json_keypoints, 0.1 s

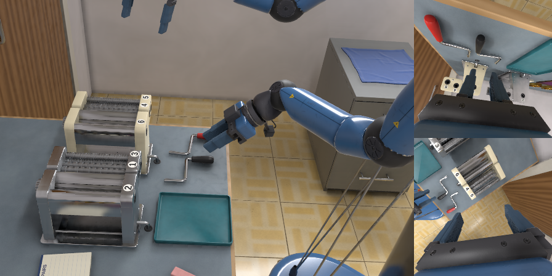R 676 -220 345, 21 12 -97, 95 -27 17, 94. L 481 -87 95, 74 12 -66, -18 98 -2, 33. Camera 426 798 828, 5 -77 -63, -99 -12 6
{"right": {"points": [650.5, -234.5, 461.1, 622.0, -204.1, 335.0, 729.9, -235.2, 354.6]}, "left": {"points": [392.2, -102.0, 174.0, 476.5, -61.4, 94.4, 486.1, -113.2, 95.6]}}

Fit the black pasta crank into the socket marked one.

{"right": {"points": [651.1, -234.5, 460.7, 622.6, -204.0, 334.6, 730.5, -235.1, 354.2]}, "left": {"points": [385.2, -122.1, 173.6, 459.5, -85.3, 82.9, 466.4, -137.7, 82.8]}}
